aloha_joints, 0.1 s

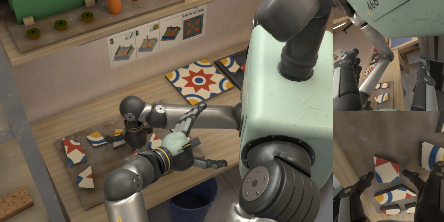R joints -2 5 -15 108 16 -107 60, 433 -179 37, -2 0 -100, 50 -86 -1, 66, tips 0 -43 145, 23 100 131, 0 41 147, -23 103 129. L joints 35 38 -40 136 -71 32 107, 204 -26 371, -63 -74 -25, -53 64 -56, 126, tips 0 76 145, 23 -74 147, 0 -74 147, -23 -74 147. Torso joints 917. Camera 207 641 1190, 10 -66 -74, -99 -16 0
[0.609, 0.657, -0.700, 2.369, -1.236, 0.561, 1.862, 1.00, 0.000, 0.076, 0.145, 0.023, -0.074, 0.147, 0.000, -0.074, 0.147, -0.023, -0.074, 0.147, -0.027, 0.085, -0.265, 1.889, 0.275, -1.864, 1.048, 0.52, 0.000, -0.043, 0.145, 0.023, 0.100, 0.131, 0.000, 0.041, 0.147, -0.023, 0.103, 0.129, 0.917]

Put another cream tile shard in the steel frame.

[0.608, 0.657, -0.700, 2.370, -1.235, 0.561, 1.862, 1.00, 0.000, 0.076, 0.145, 0.023, -0.074, 0.147, 0.000, -0.074, 0.147, -0.023, -0.074, 0.147, -0.032, 0.082, -0.264, 1.876, 0.276, -1.845, 1.045, 0.53, 0.000, -0.043, 0.145, 0.023, 0.104, 0.128, 0.000, 0.041, 0.147, -0.023, 0.103, 0.129, 0.917]
